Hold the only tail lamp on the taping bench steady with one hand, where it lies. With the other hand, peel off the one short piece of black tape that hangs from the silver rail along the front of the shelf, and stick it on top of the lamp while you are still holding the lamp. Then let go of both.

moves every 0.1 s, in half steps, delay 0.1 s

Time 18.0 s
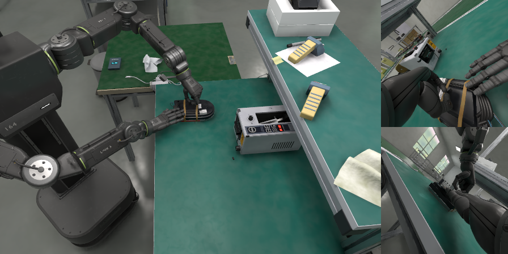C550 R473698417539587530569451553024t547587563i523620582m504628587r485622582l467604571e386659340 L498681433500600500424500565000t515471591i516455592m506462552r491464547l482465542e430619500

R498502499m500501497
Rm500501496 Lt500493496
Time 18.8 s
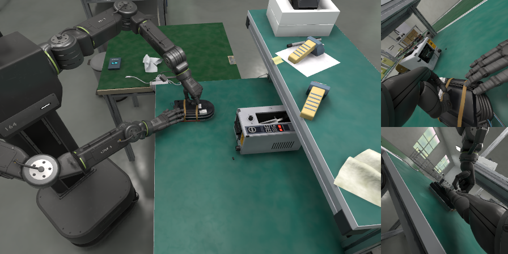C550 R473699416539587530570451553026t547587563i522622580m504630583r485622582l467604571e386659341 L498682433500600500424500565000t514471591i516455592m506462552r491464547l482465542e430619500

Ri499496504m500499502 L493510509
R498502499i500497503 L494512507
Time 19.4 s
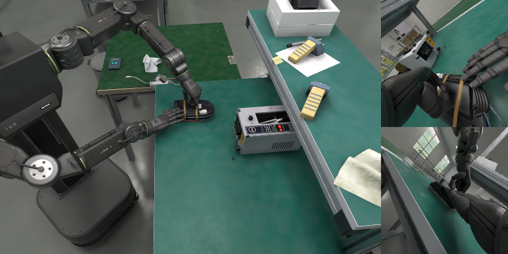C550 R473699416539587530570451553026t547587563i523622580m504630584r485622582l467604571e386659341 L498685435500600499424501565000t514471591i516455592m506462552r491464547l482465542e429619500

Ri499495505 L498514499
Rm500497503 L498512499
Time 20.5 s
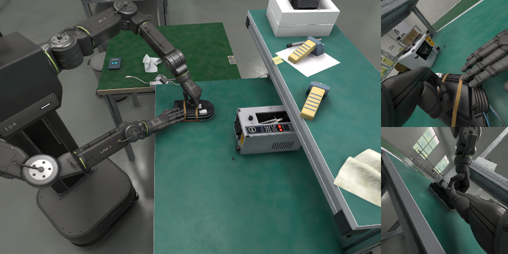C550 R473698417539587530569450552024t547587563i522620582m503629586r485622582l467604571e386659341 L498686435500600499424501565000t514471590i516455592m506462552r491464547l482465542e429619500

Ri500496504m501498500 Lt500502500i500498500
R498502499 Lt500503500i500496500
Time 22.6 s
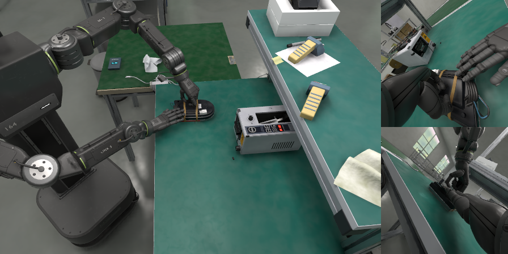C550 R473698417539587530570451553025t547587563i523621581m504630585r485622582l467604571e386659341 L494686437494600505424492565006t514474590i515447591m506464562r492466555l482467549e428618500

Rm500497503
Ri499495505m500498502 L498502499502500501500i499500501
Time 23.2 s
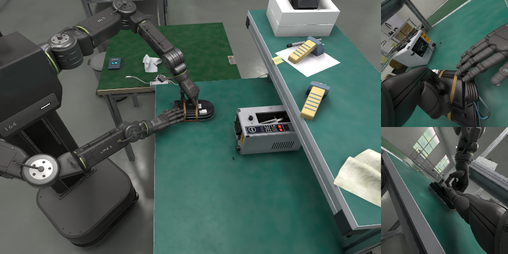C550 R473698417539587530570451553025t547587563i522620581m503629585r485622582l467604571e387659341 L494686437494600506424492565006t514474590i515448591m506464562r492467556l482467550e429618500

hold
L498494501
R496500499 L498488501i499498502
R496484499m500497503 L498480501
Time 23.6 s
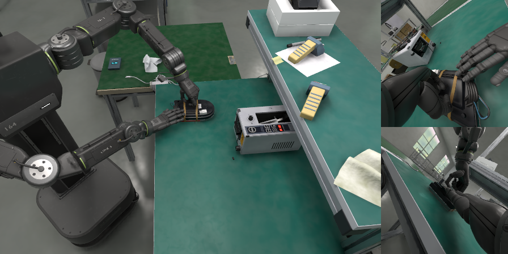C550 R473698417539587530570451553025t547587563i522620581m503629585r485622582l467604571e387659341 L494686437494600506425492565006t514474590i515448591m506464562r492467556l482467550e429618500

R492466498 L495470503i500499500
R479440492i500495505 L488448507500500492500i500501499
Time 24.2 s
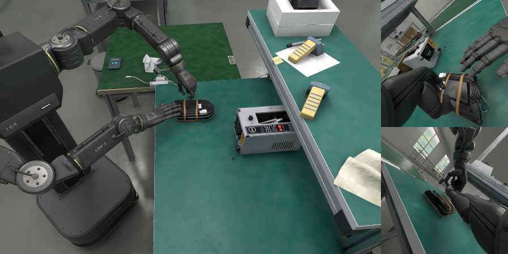C550 R469687415538588529570452553022t547587563i523617585m503628587r485622582l467604571e386657333 L492674439501600506424497565006t514474590i515447592m506464562r492467556l482467550e421617504

R414450464 L447430543502500471500
R418466465i500499500 L447444543501500475500
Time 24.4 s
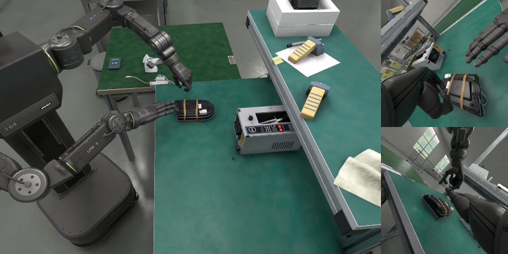C550 R462681412539588529570452553024t547587563i522619584m503628586r485622582l467604571e383657328 L488667442510599507424504565006t514474590i515447592m506464562r492467556l482467550e413618507

R431476471 L455456537501500482500
R455488482 L470474525501500488500
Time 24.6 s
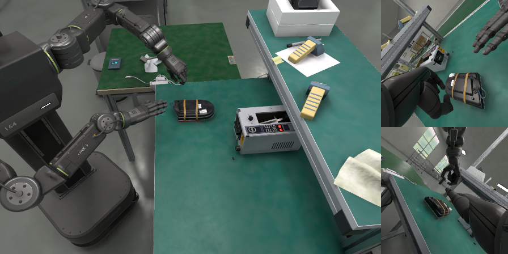C550 R455678409539587529570452553023t547587563i522618585m503628586r485622582l467604571e380659322 L484662446518598507424510565006t514474590i515447592m506464562r492467556l482467550e404617509

Ri500504495
L495498503
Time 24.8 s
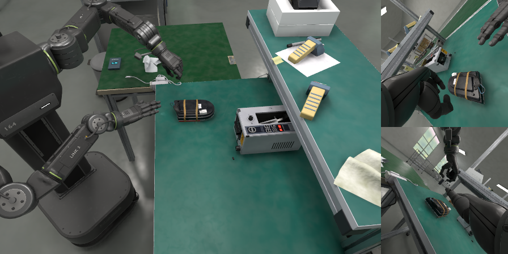C550 R451676407539588529570452553022t547587563i522616587m503628586r485622582l467604571e377660319 L481659449523597507425513565006t514474590i515447592m506464562r492467556l482467550e398617510

hold
hold
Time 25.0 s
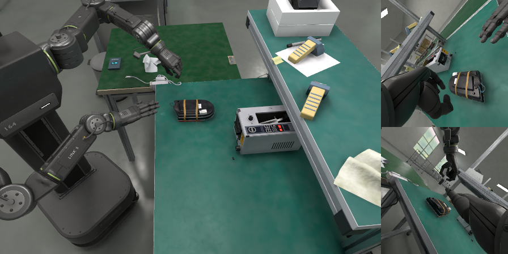C550 R450676407538588529570452553023t547587563i522618585m503628586r485622582l467604571e377660319 L481659449524597507425513565006t514474590i515447592m506464562r492467556l482467550e397617510

hold
Ri500499500
Ri501502497
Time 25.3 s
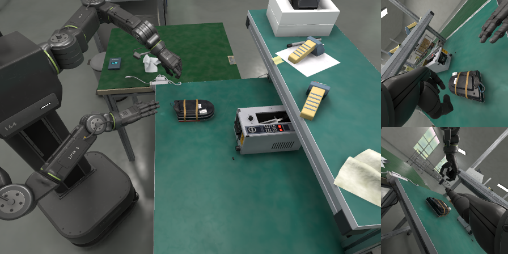C550 R450676407538588529570452553023t547587563i522618584m503628586r485622582l467604571e377660319 L481659449523597507425513565006t514474590i515447592m506464562r492467556l482467550e397617510

L498498501
L496498501
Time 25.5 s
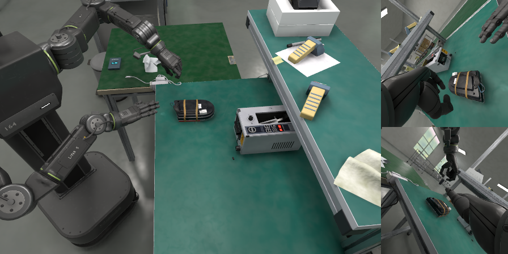C550 R450676407538588529570452553023t547587563i522617586m503628586r485622582l467604571e377660319 L481659449523597507425513565006t514474590i515447592m506464562r492467556l482467550e397617510

Ri500503496
hold
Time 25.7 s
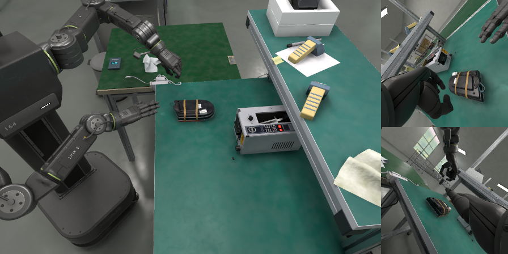C550 R450676407538588529570452553023t547587563i522618585m503628586r485622582l467604571e377660319 L481659449523597507425513565006t514474590i515447592m506464562r492467556l482467550e397617510

hold
hold
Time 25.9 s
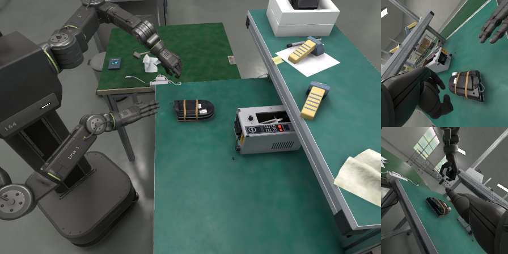C550 R450676407538588529570452553023t547587563i522618585m503628586r485622582l467604571e377660319 L481659449523597507425513565006t514474590i515447592m506464562r492467556l482467550e397617510

hold
hold
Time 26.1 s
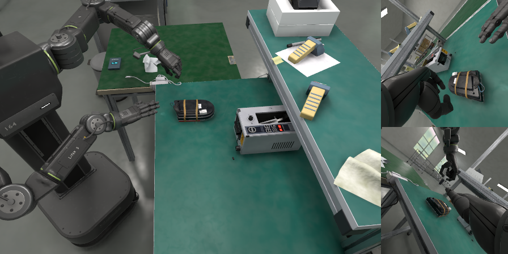C550 R450676407538588529570452553023t547587563i522618585m503628586r485622582l467604571e377660319 L481659449523597507425513565006t514474590i515447592m506464562r492467556l482467550e397617510

hold
hold
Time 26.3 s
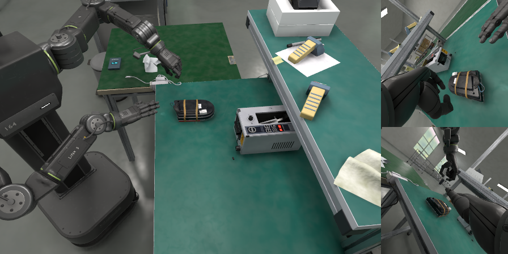C550 R450676407538588529570452553023t547587563i522618585m503628586r485622582l467604571e377660319 L481659449523597507425513565006t514474590i515447592m506464562r492467556l482467550e397617510

hold
hold
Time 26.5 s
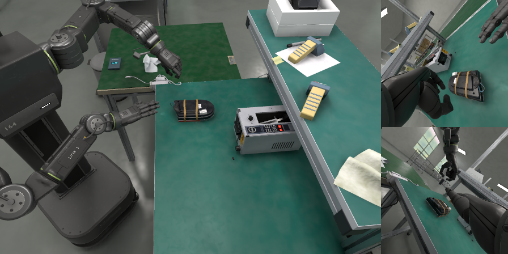C550 R450676407538588529570452553023t547587563i522618585m503628586r485622582l467604571e377660319 L481659449523597507425513565006t514474590i515447592m506464562r492467556l482467550e397617510

done
